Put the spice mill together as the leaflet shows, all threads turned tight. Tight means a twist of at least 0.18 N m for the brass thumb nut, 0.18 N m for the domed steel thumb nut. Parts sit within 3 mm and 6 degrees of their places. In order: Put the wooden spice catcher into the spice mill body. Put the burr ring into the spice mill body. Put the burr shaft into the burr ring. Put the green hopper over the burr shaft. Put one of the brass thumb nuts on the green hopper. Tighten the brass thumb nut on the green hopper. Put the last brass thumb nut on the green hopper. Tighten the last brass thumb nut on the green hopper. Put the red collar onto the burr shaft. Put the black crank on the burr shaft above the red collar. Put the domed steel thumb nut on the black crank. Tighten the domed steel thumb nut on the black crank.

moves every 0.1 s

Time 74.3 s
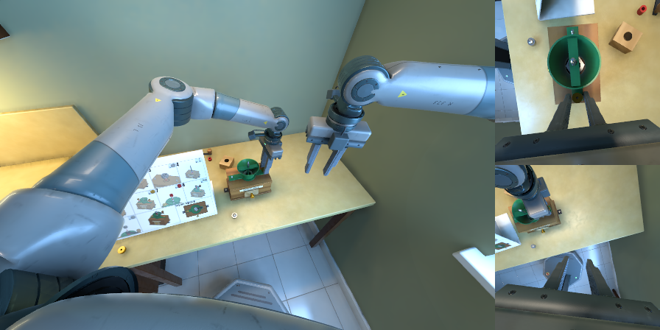C549 R553600330500600500598500483044e632533300 L520650375490600497459499591031e450553351

L499499498507428501500
L499499499507429502500
L499499499507429502500e506494500
L499499499507429502500
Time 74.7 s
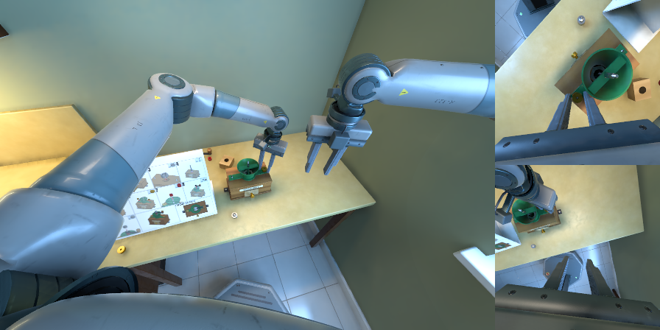C549 R553599330500600501598500483044e632532300 L520650374491600497405492530031e451552351

L500499499507428502500
L499500498507428502500
L499499499507428502500
L498499499507428502500
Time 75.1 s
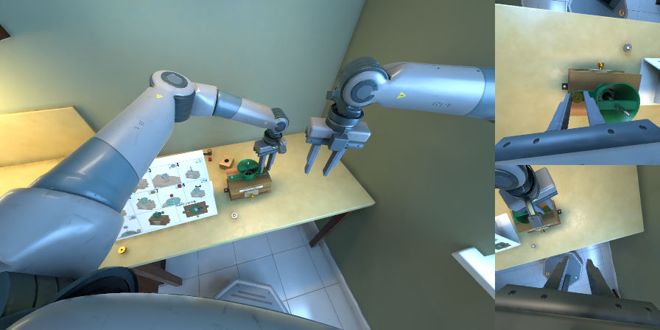C549 R553600330500600500598500483044e632533300 L520651374491600498415491448031e452550351

L499498499506432501500
L499498499505452501500
L499498499502474500500
L499499499
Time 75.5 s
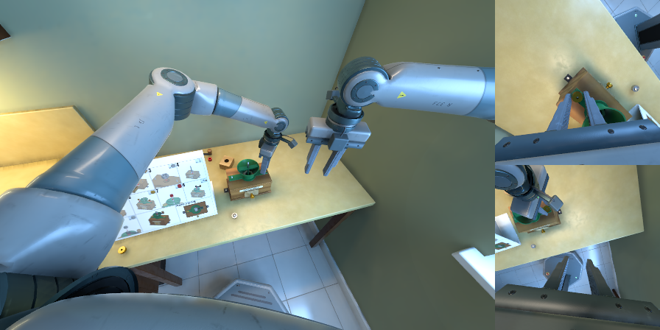C549 R553600330500600501598500483044e632533300 L520651374491600498461494408031e452549351

L499500499500498500500
hold
L499499499
L499499499499513500469
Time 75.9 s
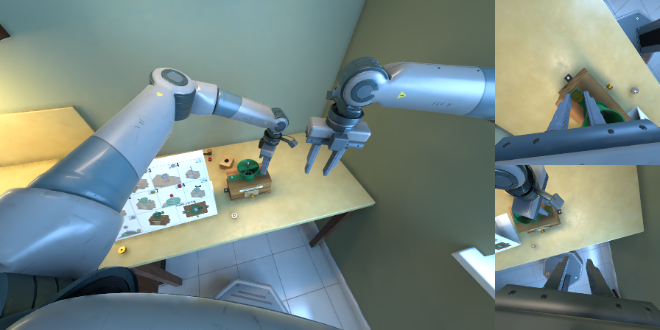C549 R553600330500600501598500483044e632533300 L520651374491600498463494407031e452549351

L499499499497535499500
L499499499495556498500
L499499499494568498500
L499499499493571498500
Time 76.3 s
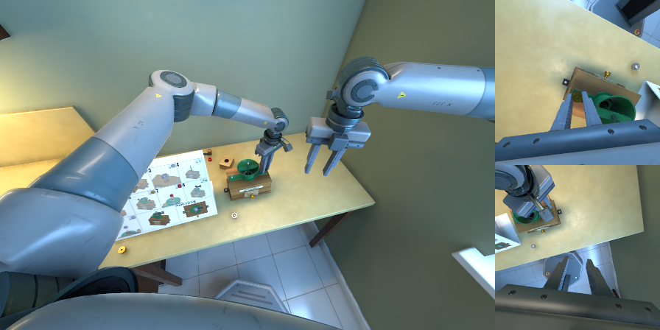C549 R553600330500600501598500483044e632533300 L520651374491600498422492438024e451550351

L499499499493572499500e503505500
L499499499493572499500
L499499499494572499500
L499499499494571498500
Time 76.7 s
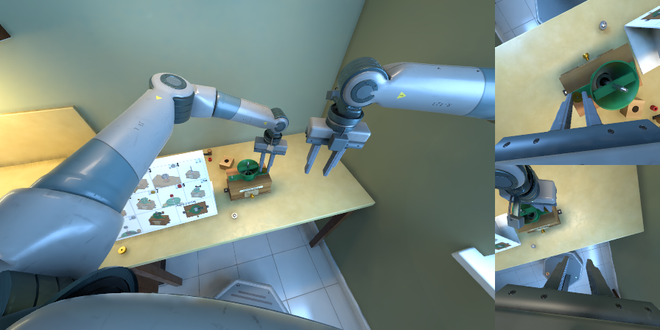C549 R553601330500600501598500483044e632533300 L520651374491600498402491518024e451552351

L499499499493571498500
L499499499493572498500
L499499499493572498500
L499499499493572498500
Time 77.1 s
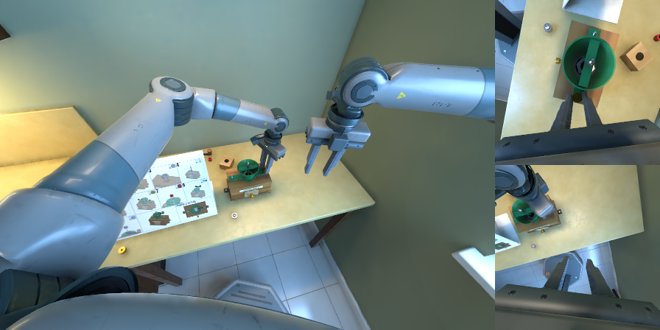C549 R553601330500600501598500483044e632533300 L520651374491600498448497586023e450554351

L499499499493572498500
L499499499493572498500e502504500
L499499499493572498500
L499499499492571498500
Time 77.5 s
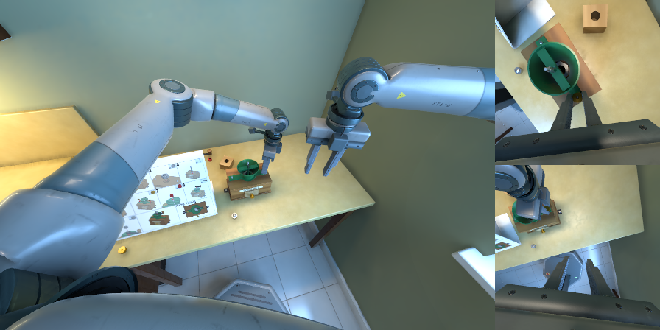C549 R553601330500600501598500483044e632533300 L520652375491600499530504595023e450555351

L499499499492571498500
L499499499493571499500
L499499499493572499500
L499499499493572499500
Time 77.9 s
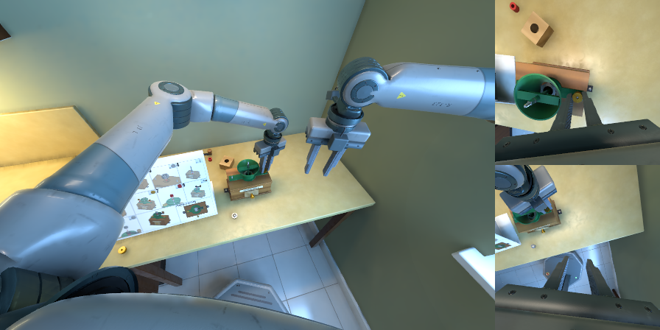C549 R553601330500600501598500483044e633533300 L520652374491600498591509541024e449556351

L499499499493572499500
L499499499493572499500e502502499
L499499499494572498500
L499499499494572498500
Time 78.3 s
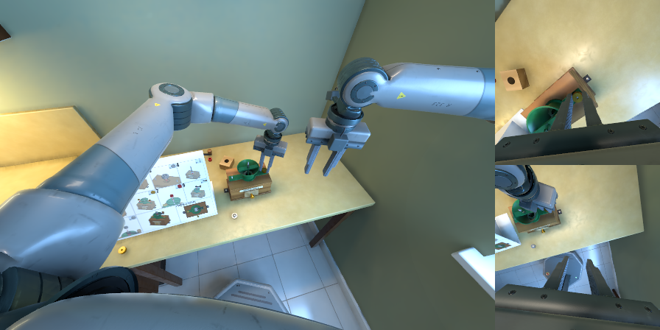C549 R553601330500600501598500483044e632533300 L520652374491600498591507459023e449557351

L499499499494572498500
L499499499494559499500
L499499499496537499500
hold
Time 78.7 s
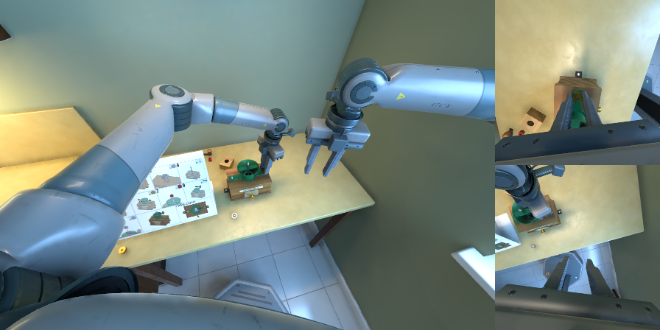C549 R553601330500600501598500483044e632533300 L520652374491600498542502409023e449558351

hold
hold
hold
L499498499502477500510
